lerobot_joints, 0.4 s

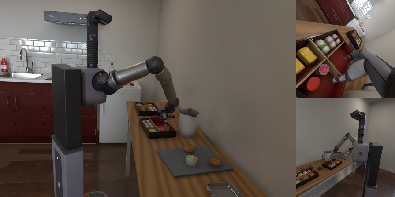R joints 137 46 -2 104 20 -31 -122, 449 -233 73, 8 5 -100, 36 93 8, 42, tips 12 3 106, 16 79 107, 4 37 78, -8 34 55. Torso joints 820. Base. Camera -468 -1162 557, 62 75 -25, 78 -62 7
{"j1.pos": 137.4, "j2.pos": 45.9, "j3.pos": -1.7, "j4.pos": 104.2, "j5.pos": 20.1, "j6.pos": -31.2, "j7.pos": -121.9, "grip.pos": 52, "thumb_x.pos": 12.3, "thumb_y.pos": 2.9, "thumb_z.pos": 106.2, "index_x.pos": 16.5, "index_y.pos": 78.7, "index_z.pos": 106.7, "middle_x.pos": 4.4, "middle_y.pos": 36.7, "middle_z.pos": 78.4, "ring_x.pos": -8.2, "ring_y.pos": 33.8, "ring_z.pos": 55.4, "t1.pos": 819.7, "forward.pos": 0.0, "left.pos": 0.0, "turn_left.pos": 0.0}

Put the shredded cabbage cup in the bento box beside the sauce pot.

{"j1.pos": 137.4, "j2.pos": 45.9, "j3.pos": -1.7, "j4.pos": 104.2, "j5.pos": 20.1, "j6.pos": -31.2, "j7.pos": -121.9, "grip.pos": 75, "thumb_x.pos": 13.1, "thumb_y.pos": -10.6, "thumb_z.pos": 103.3, "index_x.pos": 13.3, "index_y.pos": 88.8, "index_z.pos": 103.7, "middle_x.pos": 5.1, "middle_y.pos": 36.1, "middle_z.pos": 62.9, "ring_x.pos": -8.2, "ring_y.pos": 33.8, "ring_z.pos": 55.6, "t1.pos": 819.7, "forward.pos": 0.0, "left.pos": 0.0, "turn_left.pos": 0.0}
